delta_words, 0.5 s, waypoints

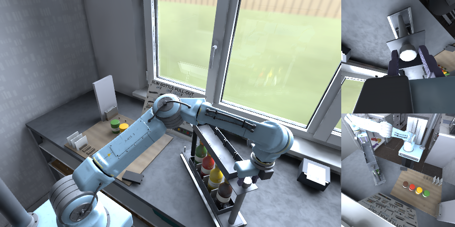R 283 573 419, -4 100 1, -97 -3 -22, 41. Base. Camera 886, 1 58 81, 100 -1 0

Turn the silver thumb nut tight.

R left 15 down 1 away 15 ccw 66 B500500500
